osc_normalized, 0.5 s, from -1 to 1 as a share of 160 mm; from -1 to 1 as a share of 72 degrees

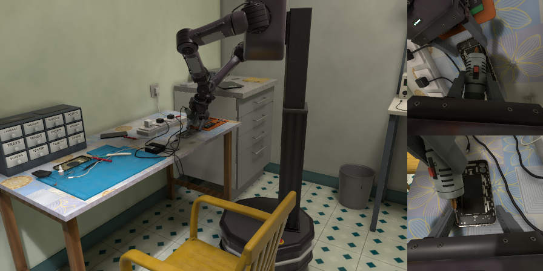R 449 -139 17, 19 68 -70, 96 -27 0, 76. L 434 -79 86, 36 -19 -91, -64 66 -39, 34. Base. Camera -81 1595 603, 25 -91 -33, -97 -26 -2

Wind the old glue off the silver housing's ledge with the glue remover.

[0.000, 0.000, 0.000, 0.000, 0.000, 0.000, -0.25, 0.069, -0.029, 0.001, -0.004, -0.003, 0.004, 1.00, 0.000, 0.000, 0.000]
